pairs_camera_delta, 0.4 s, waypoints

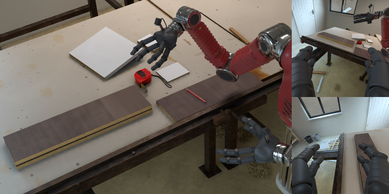R -5 -139 1785, -70 69 -19, -55 -34 76, 95, tips 18 -58 149, 18 53 150, -18 53 150, -18 -53 150. L 276 132 1510, -73 -20 65, 61 -63 49, 126, tips 18 74 147, 18 -74 147, -18 -74 147, -18 74 147. Camera 1365, -9 -77 -64

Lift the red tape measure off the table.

R: position x=+8 y=-17 z=+81 rotation rx=+15.3 ry=-1.6 rz=-8.4 grip=-11 thumb thumb_x=+0 thumb_y=+0 thumb_z=-1 index index_x=+0 index_y=+3 index_z=-2 middle middle_x=+0 middle_y=+3 middle_z=-2 ring ring_x=+0 ring_y=-2 ring_z=-2
